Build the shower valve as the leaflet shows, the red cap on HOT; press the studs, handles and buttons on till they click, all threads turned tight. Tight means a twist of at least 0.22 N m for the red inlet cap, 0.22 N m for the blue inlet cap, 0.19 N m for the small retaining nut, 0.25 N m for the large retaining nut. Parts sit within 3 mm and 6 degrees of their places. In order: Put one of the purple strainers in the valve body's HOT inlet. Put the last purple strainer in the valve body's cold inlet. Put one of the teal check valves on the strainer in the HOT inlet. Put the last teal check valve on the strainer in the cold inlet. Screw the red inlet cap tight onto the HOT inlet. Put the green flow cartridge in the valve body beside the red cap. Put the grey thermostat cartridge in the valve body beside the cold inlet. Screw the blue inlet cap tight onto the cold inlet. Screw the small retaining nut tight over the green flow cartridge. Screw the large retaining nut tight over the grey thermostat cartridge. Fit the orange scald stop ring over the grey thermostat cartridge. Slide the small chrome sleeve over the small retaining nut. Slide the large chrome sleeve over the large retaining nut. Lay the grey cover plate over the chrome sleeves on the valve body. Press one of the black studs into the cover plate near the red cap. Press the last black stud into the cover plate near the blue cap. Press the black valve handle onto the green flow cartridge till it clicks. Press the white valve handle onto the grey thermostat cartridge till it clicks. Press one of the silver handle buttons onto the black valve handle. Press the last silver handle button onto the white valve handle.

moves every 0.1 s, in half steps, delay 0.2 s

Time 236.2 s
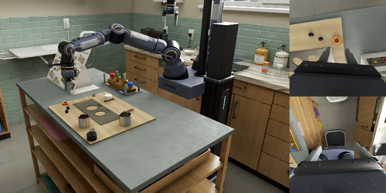C523 R546552716500600500576500565110e624496702 L395624558493600496449500586048e459552612

L498510498
hold
hold
hold
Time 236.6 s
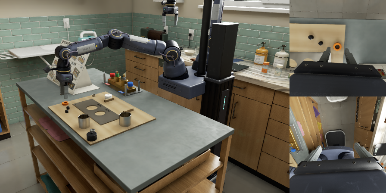C523 R547552717501600500576500565110e624496702 L392628555492600494441500581047e458559607

hold
hold
hold
L504496501
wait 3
L504506499
L504518499
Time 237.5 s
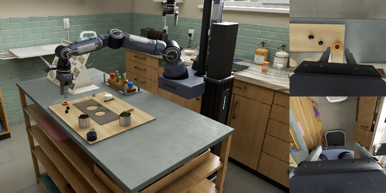C523 R547552717501600500576499565110e624496702 L393627555492600494442500581047e458559607

L504534499
L504544497
L504538497
L504524499
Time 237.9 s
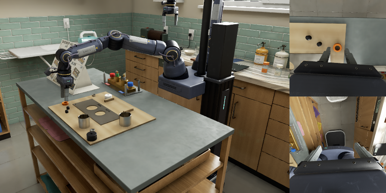C523 R547552717501600500576499565110e624496702 L393633555492600494442500581047e457560607

L504510501
hold
L502498500
L502498500500498500476
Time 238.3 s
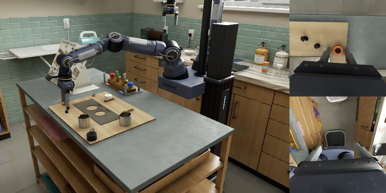C523 R547552717501600500576499565110e624496702 L393638555492600494442500581047e457563607

hold
hold
hold
hold
hold
